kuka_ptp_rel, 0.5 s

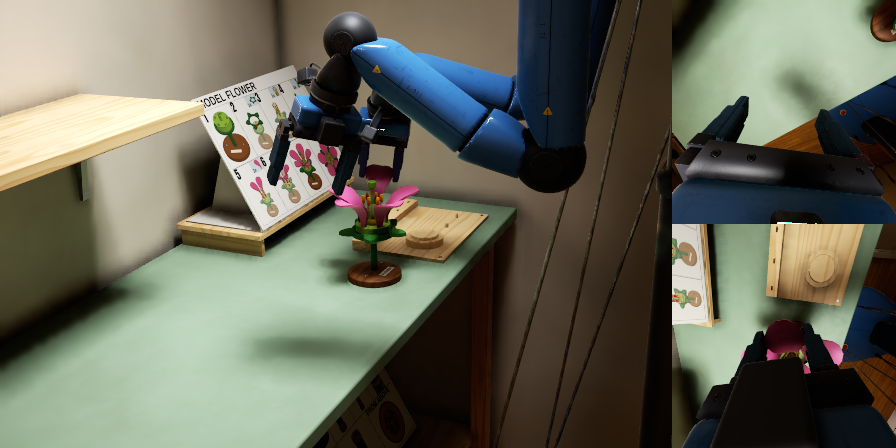R joints -28 3 105 -19 -102 96, 457 -97 186, 22 -24 -95, -94 -31 -14, 53. L joints 9 -9 135 0 -106 125, 412 266 278, 34 5 -94, -68 -68 -28, 94. Torso joints 839. Base. Camera -217 1380 665, 44 -83 -34, -89 -45 -4

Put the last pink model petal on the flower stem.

R: PTP_REL {A1 0.16, A2 -0.26, A3 -1.64, A4 0.14, A5 1.85, A6 0.47}
R: GRIP(43.1)
